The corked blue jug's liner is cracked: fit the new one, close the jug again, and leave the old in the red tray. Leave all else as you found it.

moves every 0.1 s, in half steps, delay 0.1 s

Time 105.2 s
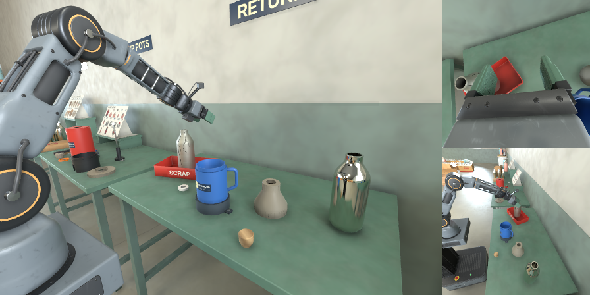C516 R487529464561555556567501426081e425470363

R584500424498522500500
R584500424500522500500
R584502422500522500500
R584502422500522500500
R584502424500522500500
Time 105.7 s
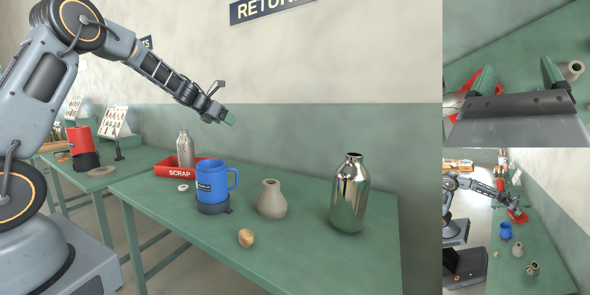C516 R509529443571555543552500414081e430468357

R584502424500522500500
R586504424500522500500
R586506424500522500500
R583506426498522500500
R583504426498522498500
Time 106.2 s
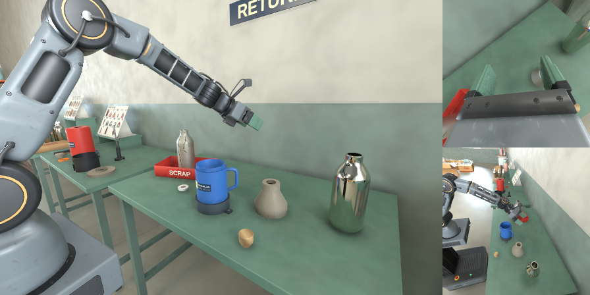C516 R532530423578556528534500406081e437470353

R584506424500522498500
R584506424500520500500
R584506424500520500500
R583506426500518500500
R583508426500518500500
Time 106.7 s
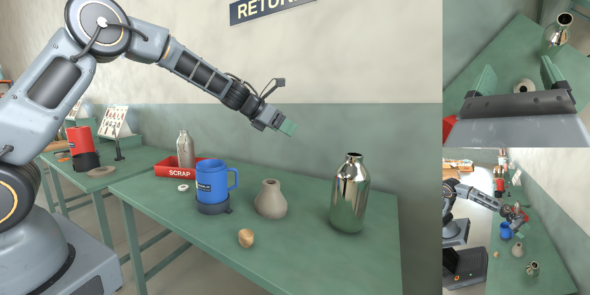C516 R554532402582555513516500401081e448474350

R583508426500516500500
R583508428500516500500
R576508432500514498500
R565508442498510498500
R545504460498506500500
